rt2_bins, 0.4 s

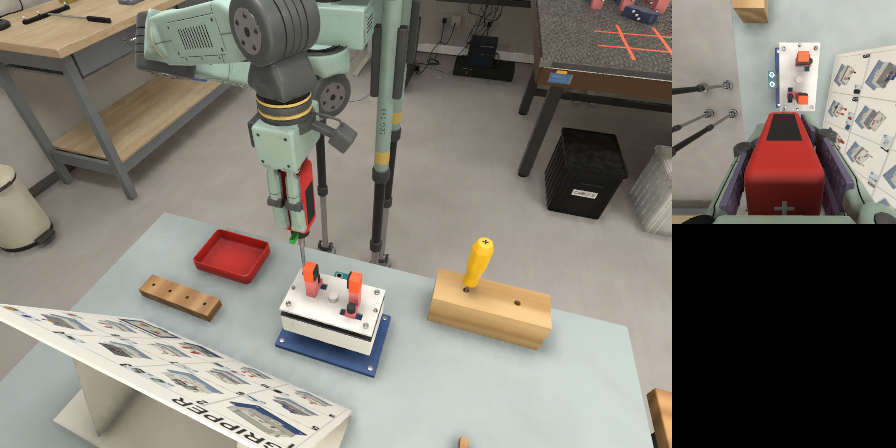R 675 112 259, 0 1 -100, 100 -5 0, 41. Base. Camera 1063 290 631, -69 -21 -70, -28 96 -2

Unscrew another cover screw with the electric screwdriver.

0 128 127 126 128 128 128 187 128 128 128
